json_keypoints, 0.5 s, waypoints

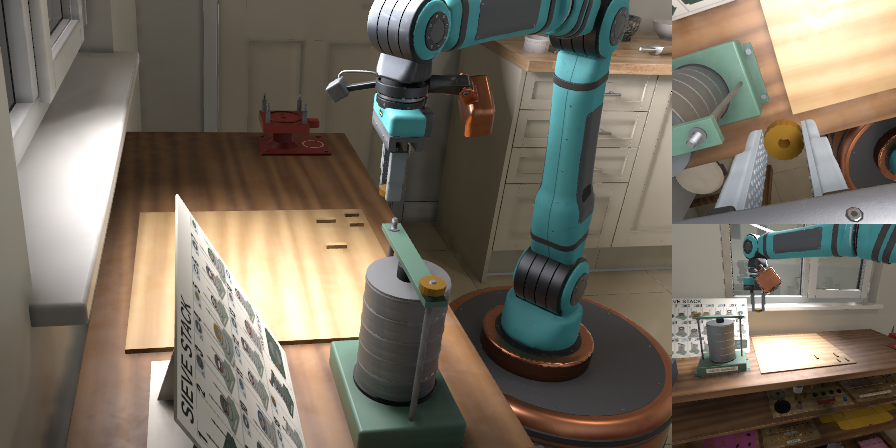R 657 285 260, -1 0 -100, -23 -97 0, 28. Camera 1098 1099 647, -37 -82 -44, -93 37 7
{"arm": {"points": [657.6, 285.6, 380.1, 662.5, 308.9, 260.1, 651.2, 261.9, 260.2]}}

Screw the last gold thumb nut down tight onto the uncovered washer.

{"arm": {"points": [683.9, 356.0, 428.1, 677.9, 374.4, 308.2, 689.2, 337.8, 308.1]}}
